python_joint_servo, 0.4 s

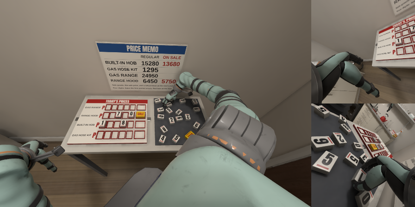R joints 6 64 -8 66 133 -89 -70, 350 -521 24, 0 1 -100, 37 93 1, 38, tips 13 14 105, 18 64 105, 3 65 105. L joints 26 -7 -20 130 57 -164 91, 396 82 218, 0 0 -100, -100 0 0, 81, tips 13 10 103, 18 -89 104, 3 -90 105. Torso joints 305. Base. Head -47 47. Camera 80 -61 632, 42 -50 -76, -73 -69 5
right.servo_j([0.099, 1.119, -0.144, 1.147, 2.324, -1.556, -1.221])
right.gripper.move(0.038)
right.move_thumb(0.013, 0.014, 0.105)
right.move_index(0.018, 0.064, 0.105)
right.move_middle(0.003, 0.065, 0.105)
left.servo_j([0.451, -0.127, -0.357, 2.278, 0.990, -2.862, 1.586])
left.gripper.move(0.081)
left.move_thumb(0.013, 0.010, 0.103)
left.move_index(0.018, -0.089, 0.104)
left.move_middle(0.003, -0.090, 0.105)
torso.move(0.305)
base.move(0.000, 0.000, 0.000)
head.move(-0.816, 0.813)

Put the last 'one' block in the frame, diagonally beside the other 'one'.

right.servo_j([0.090, 1.137, -0.137, 1.170, 2.336, -1.558, -1.203])
right.gripper.move(0.020)
right.move_thumb(0.015, 0.037, 0.098)
right.move_index(0.017, 0.049, 0.101)
right.move_middle(0.003, 0.057, 0.103)
